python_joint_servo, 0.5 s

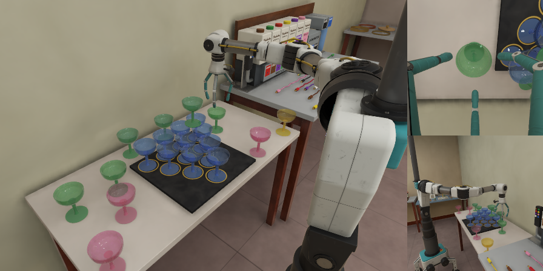R joints 77 64 -72 65 82 -91 -44, 586 -631 172, 0 1 -100, 71 71 0, 99, tips 0 -56 199, 48 28 200, -48 28 200. Torso joints 343. Base. Camera 76 495 771, 38 -74 -55, -89 -46 0
arm.servo_j([1.347, 1.110, -1.263, 1.143, 1.437, -1.584, -0.773])
arm.gripper.move(0.099)
arm.move_thumb(0.000, -0.056, 0.199)
arm.move_index(0.048, 0.028, 0.200)
arm.move_middle(-0.048, 0.028, 0.200)
torso.move(0.343)
base.move(0.000, 0.000, 0.000)

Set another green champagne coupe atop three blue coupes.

arm.servo_j([1.311, 1.103, -1.265, 1.130, 1.429, -1.541, -0.778])
arm.move_index(0.049, 0.028, 0.200)
arm.move_middle(-0.049, 0.028, 0.200)
